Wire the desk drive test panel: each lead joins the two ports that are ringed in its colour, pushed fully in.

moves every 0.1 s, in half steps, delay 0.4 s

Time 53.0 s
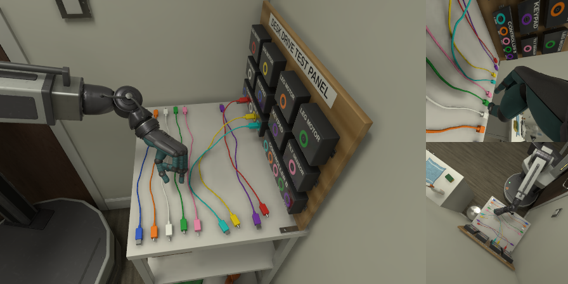C546 R481642346502579439600494495009t515527622i515568623m506536587r491532579l482532570e430594368

R497516475
hold
R501500499500500500500
hold
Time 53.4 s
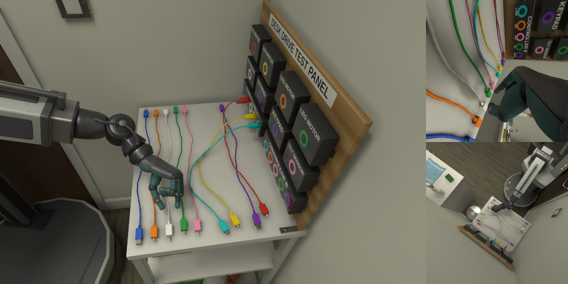C546 R479650332509567427599500512009t515527622i515568623m506536587r491532579l482532570e425604359

R500502497
R503506486
R503510475500500503500
R503516472
R503522475
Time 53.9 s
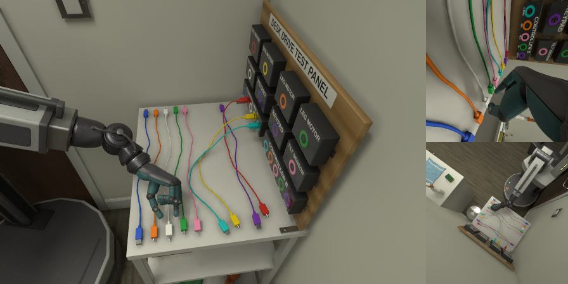C546 R479652329511564424599502516009t515527622i515568623m506536587r491532579l482532570e424606356

R501522484
R501518493
R503510497
hold
